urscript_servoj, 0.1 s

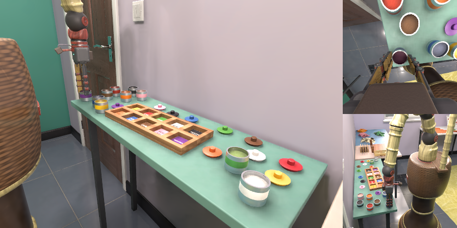R joints -38 23 41 100 0 15 38, 393 283 53, 0 0 -100, 0 -100 0, 49. Torso joints 325. Camera 184 -646 275, 56 75 -35, 81 -59 4
servoj([-0.6597, 0.4029, 0.7208, 1.7526, 0.0068, 0.2651, 0.6549])
rq_move(161)
set_torso([0.325])

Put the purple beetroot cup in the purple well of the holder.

servoj([-0.6582, 0.3908, 0.7314, 1.7486, 0.0076, 0.2704, 0.6527])
rq_move(168)
